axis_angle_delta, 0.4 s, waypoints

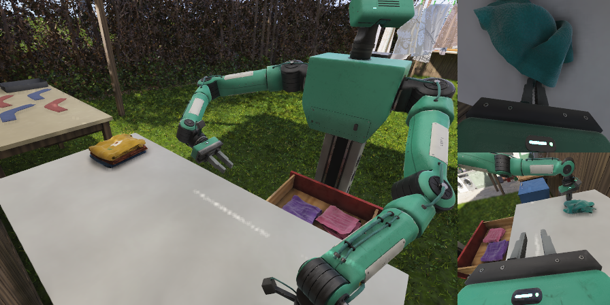R 579 -215 1013, 0 93 -36, 100 0 -1, 30. L 837 201 834, 21 0 -98, -98 0 -21, 6. Base. Camera 1111 225 1461, -68 -55 -49, -64 77 3

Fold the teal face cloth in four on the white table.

right position: 0.0 0.0 0.0; rotation: -0.75 -0.66 0.01 0.1
left position: -0.5 -0.7 6.6; rotation: -0.08 -1.00 0.00 1.3; gripper: 0.7
base: 0.0 0.0 0.0
